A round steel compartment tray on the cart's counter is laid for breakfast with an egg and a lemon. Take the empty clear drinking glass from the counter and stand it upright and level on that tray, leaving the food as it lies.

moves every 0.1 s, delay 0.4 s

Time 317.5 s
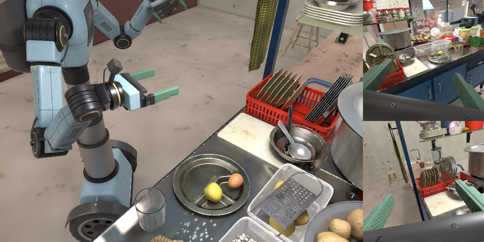C539 R490599412582507557558495418110e401649405 L492601548539510409412534466110e421650608

hold
R499501496500502501500
R498504490501505503500
R497507483501508506500
R496510479501511508500
R496512476502513510500
R495514476502514511500
R495514477502515511500
R495514478502516511500
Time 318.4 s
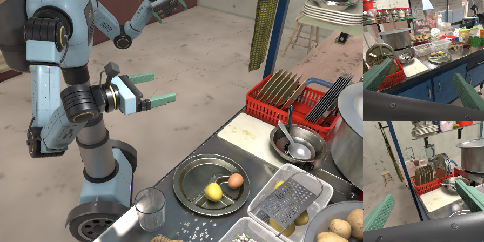C539 R489601406586512550550499414110e398649405 L492601548539510409412534466110e421650608

R495514479502515511500
R495514479502515511500
R495514480502515511500
R495514481501515511500
R495514482501515511500
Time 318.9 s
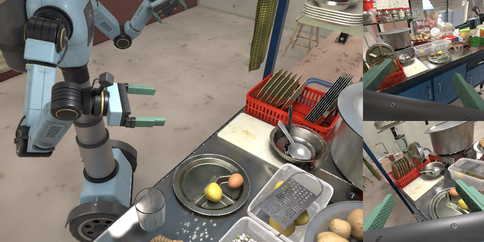C539 R486608394592528526524511404110e391647403 L492601548539510409412534466110e421650608

R494515482502516511500
R494515482502516512500
R494515482502515511500
R494516482502515511500
R494516483502515511500
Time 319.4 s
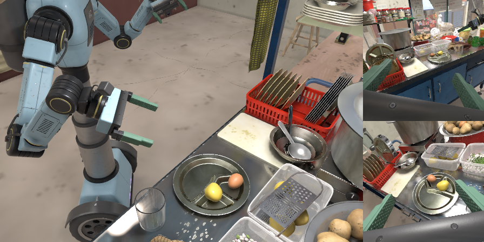C539 R484616383589546501493516401110e386644400 L492601548539510409412534466110e421650608

R494516483502515511500
R494517483502515512500
R494518483502515512500
R494518483502515511500
R494519483502515511500
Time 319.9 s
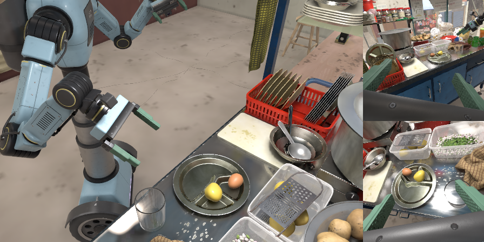C539 R480624374575563480463515408110e386640397 L492601548539510409412534466110e421650608

R495519484501515511500
R496519486501513510500
R498518489502511508500e502487490
R499516491501509506500e501486490
R500513494501507505500e502491493
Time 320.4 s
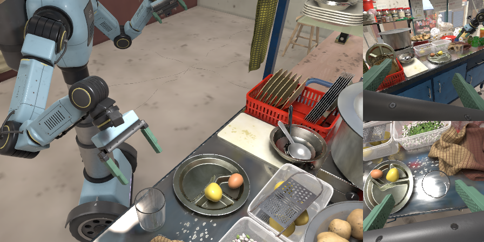C539 R477634365552578465436508423110e389635392 L492601548539510409412534466110e421650608

R500508497501504503500
R500503498
hold
hold
R501501501
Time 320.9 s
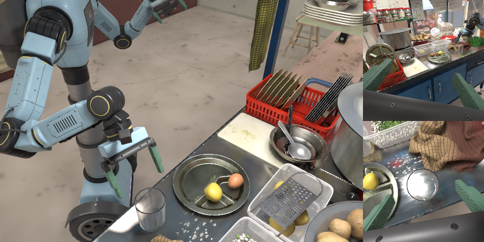C539 R477642360535584459423500436110e391629387 L492601548539510409412534466110e421650608

R503508500
R505517498
R507525495
R508530494
R509530493
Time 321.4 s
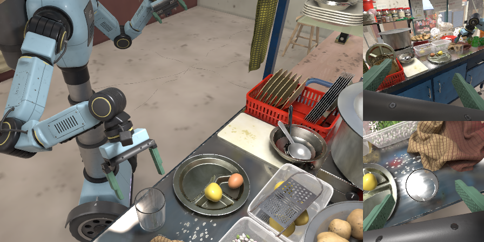C539 R477643359534585459423500436110e391629387 L492601548539510409412534466110e421650608

R508527493
R506523494
R505519495
R504514495
R503510497499500500460
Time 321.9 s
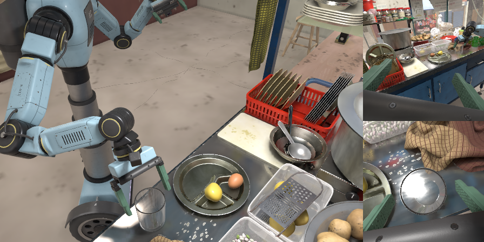C539 R481657356534585459423500436110e391632389 L492601548539510409412534466110e421650608

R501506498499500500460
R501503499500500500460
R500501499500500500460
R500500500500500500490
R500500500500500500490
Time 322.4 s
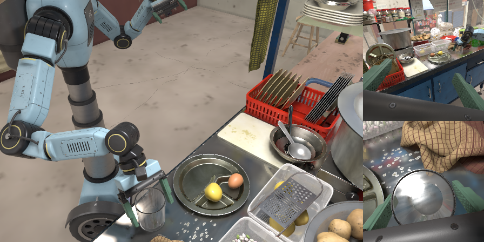C539 R483666354534584458423500436094e393634390 L492601548539510409412534466110e421650608

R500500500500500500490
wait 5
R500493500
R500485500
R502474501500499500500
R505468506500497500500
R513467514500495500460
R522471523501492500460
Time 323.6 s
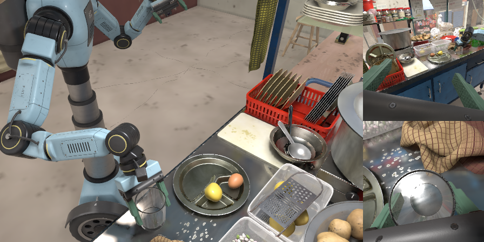C539 R483665354534584459423500436079e393634390 L492601548539510409412534466110e421650608

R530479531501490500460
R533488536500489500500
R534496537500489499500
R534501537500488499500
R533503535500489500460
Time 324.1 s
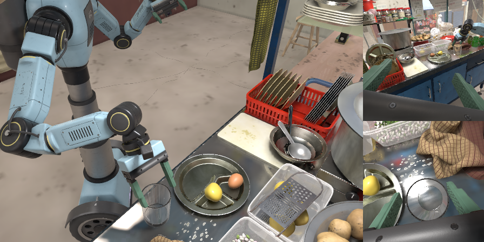C539 R489650360537584461428500431082e398628386 L492601548539510409412534466110e421650608

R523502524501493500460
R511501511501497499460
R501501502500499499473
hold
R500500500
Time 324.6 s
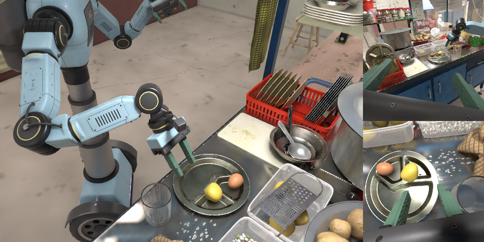C539 R506648379544584469443499418042e412622384 L492601548539510409412534466110e421650608

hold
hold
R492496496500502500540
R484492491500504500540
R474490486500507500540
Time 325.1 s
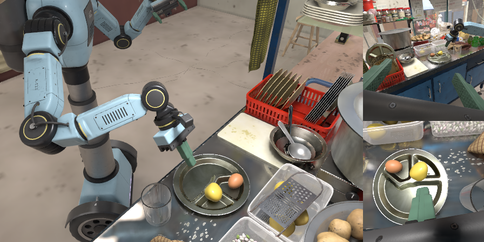C539 R509648382545584471446500416000e413622385 L492601548539510409412534466110e421650608

R467491482500510500540
R463493480500512501540
R462495479501513501540
R466498481500512500540
R471500483500509500540
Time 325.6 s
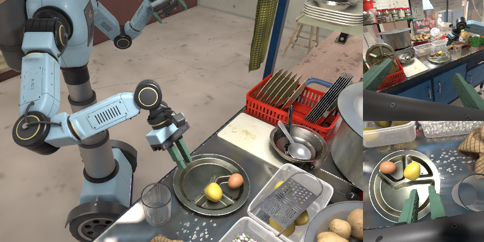C539 R503645378544584468441500419026e409622383 L492601548539510409412534466110e421650608

R479504487500507501526
R487506489500505501500
R493505494
hold
hold
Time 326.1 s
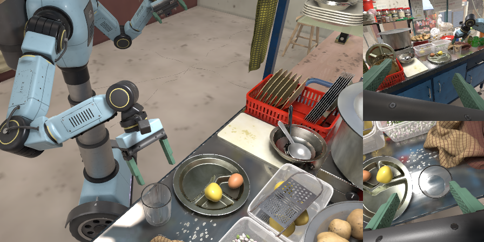C539 R484643368536584460426501433098e396627385 L492601548539510409412534466110e421650608

hold
R503507497
R505516494
R507523492
R509527491
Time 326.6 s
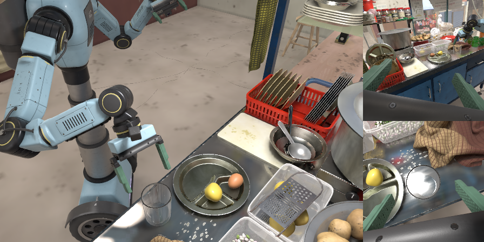C539 R480644365534585459423500436110e394628386 L492601548539510409412534466110e421650608

R509527491
R507525492
R506521493
R505517494
R504513495
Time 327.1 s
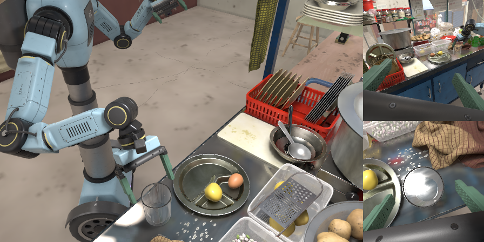C539 R484653362534585459423500436110e394630387 L492601548539510409412534466110e421650608

R502510497500500499460
R501506498500500500460
R501503499500500500460
R501500500500500500460
R500501500500500500460
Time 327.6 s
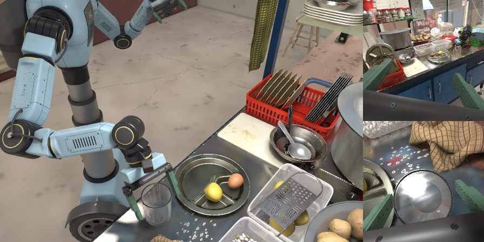C539 R487664358534585459423500436110e395632388 L492601548539510409412534466110e421650608

R500501500500500500490
R500501500500500500490
R500501500500500500490
hold
hold
R500493500
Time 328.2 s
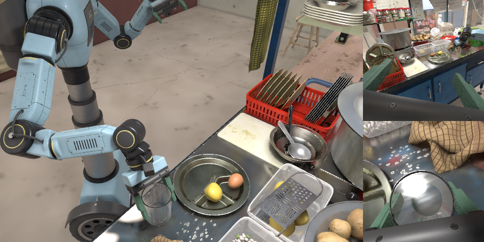C539 R487666358534585459423500436079e396632389 L492601548539510409412534466110e421650608

R500483500
R503470502499498500500
R507464508500496500500
R517465518500492500500
R527471528500489500500
R533482536500488500500
R536491539500487499500e528491498
R535498539500487499500e528497502
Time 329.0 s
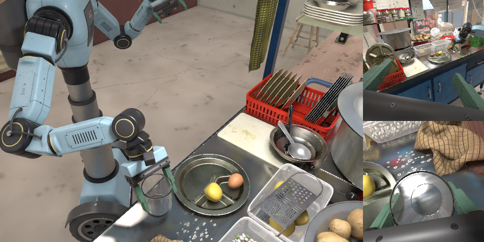C539 R488655359535585460425500434079e397628386 L492601548539510409412534466110e421650608

R533502536500488500500
R529503531500491500500
R524503527501493499500
R518503521501495499500
R513501515500496500500
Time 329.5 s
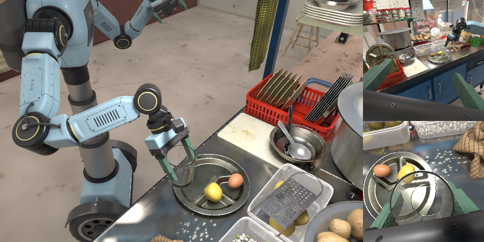C539 R505647378543584468441500419079e411622384 L492601548539510409412534466110e421651608

R507500508500498500500
hold
hold
hold
R500508500
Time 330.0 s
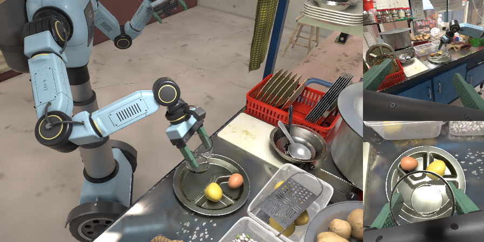C539 R517649391547584474452500413079e422624388 L492601548539510409412534466110e421651608

R501517500
R500522500
R500522500
R499520500
R499516500
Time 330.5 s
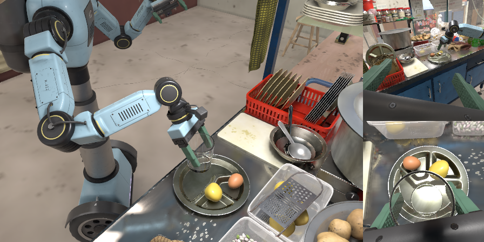C539 R518650391547584474452500412079e422625388 L492601548539510409412534466110e421651608

R500511500
R500508500
R500505500
R499504500
hold
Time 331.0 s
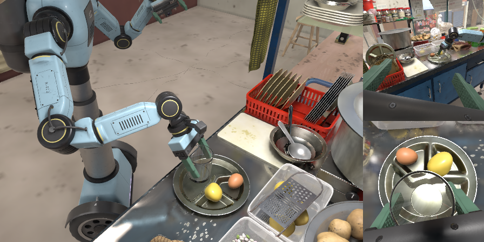C539 R518661391547584474452500412079e420629390 L492601548539510409412534466110e421651608

R499501501
hold
hold
R500502500500500500514
hold
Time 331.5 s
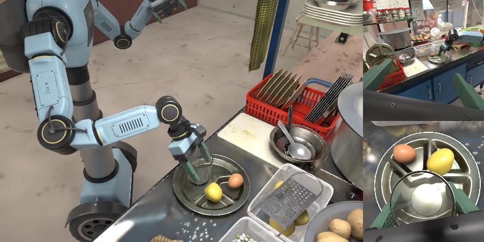C539 R518664391547584474452500412079e420629390 L492601548539510409412534466110e421651608

hold
hold
R498495502
R493486504
R488475506
R484465509e494489492
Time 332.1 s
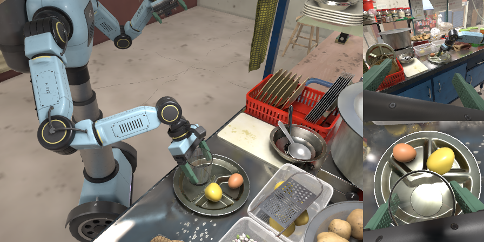C539 R518665391547584474452500412093e419630390 L492601548539510409412534466110e421651608

R482460511500500500517e495488492
R482457510
R485460508
R488467506
R493479504
